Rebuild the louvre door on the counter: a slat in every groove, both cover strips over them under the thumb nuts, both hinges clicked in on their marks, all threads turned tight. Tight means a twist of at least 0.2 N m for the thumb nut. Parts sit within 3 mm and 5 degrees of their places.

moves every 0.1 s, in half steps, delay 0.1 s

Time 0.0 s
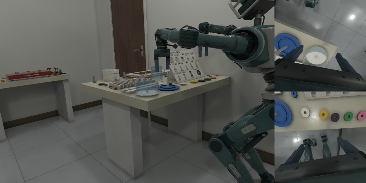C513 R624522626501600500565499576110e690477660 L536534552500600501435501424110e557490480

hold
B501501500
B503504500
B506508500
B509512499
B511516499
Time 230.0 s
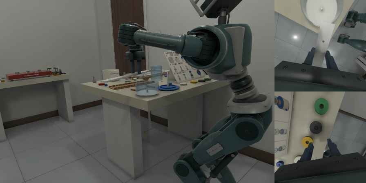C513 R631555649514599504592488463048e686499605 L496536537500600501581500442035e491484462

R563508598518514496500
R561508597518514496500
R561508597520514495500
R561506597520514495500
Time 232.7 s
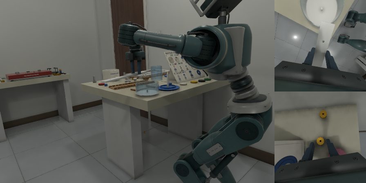C513 R668573704530590532576498435041e670505616 L495536537500600501581500442035e491484462

hold
hold
R500500500500500500460
hold
hold
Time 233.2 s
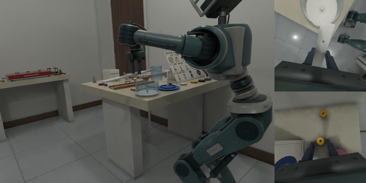C513 R668574704530590532576498435031e670506616 L495536537500600501581500442035e491484462

hold
hold
R501506501
hold
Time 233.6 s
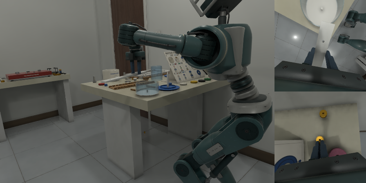C513 R668573704530590532576498435000e670506616 L495536537500600501581500442035e491484462

hold
hold
hold
R500488500501500499540
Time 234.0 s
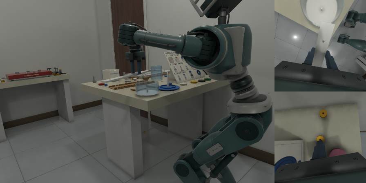C513 R668574704530590532576498435000e670506616 L495536537500600501581500442035e491484462

R503474500501500499540
R504454501501500501540
R504444504501500501538
R507458504
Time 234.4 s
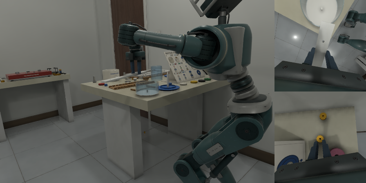C513 R668569704530590533576498435019e671504615 L495536537500600501581500442035e491484462

R507484504
R507506504
R503516503
R500514500
